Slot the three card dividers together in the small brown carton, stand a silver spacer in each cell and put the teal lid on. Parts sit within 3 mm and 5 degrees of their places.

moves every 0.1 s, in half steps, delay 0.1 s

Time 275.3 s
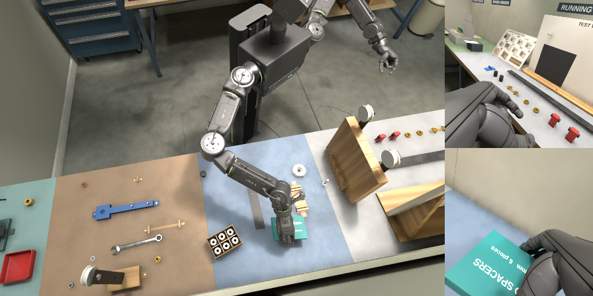C562 R551759295517599501507500400080t513486601i518585606m503581605r490581603l477581589e481706360 L681727464478558421404500527015t513480604i513441605m505464562r492466555l482467550e627679563

R379464470501478498500t496506501r500497500
R366480466501476498500
R360490466501474498500
R356496465501474498500
R356498465498474499500
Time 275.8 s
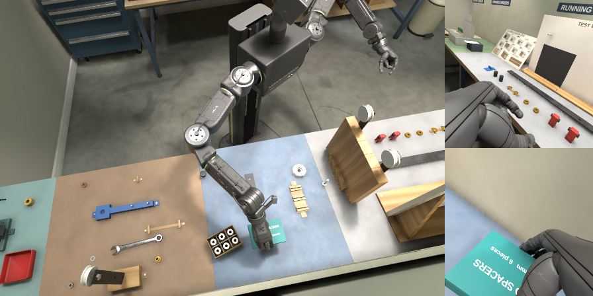C562 R527753288518598505523501403080t513485601i518585606m504581605r489581602l477581589e468702367 L681727464478558421404500527015t513480604i513441605m505464562r492466555l482467550e628679563

R356498465498474499500
R356500465498474499500t498505501
R358500465498474499500
R366502466500474500500
R379504470500476500500
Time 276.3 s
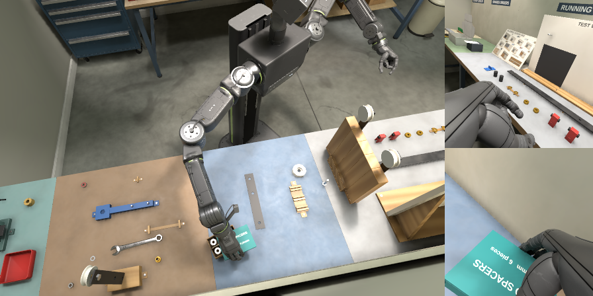C562 R498754281517598508540501408080t513485600i518584606m504581605r489580602l477581589e463702370 L681727464478558421404500527015t513480604i513441605m505464562r492466555l482467550e628679563

R406506478498482499500
R433506487498486499500
R460504494
Rt499506502
hold
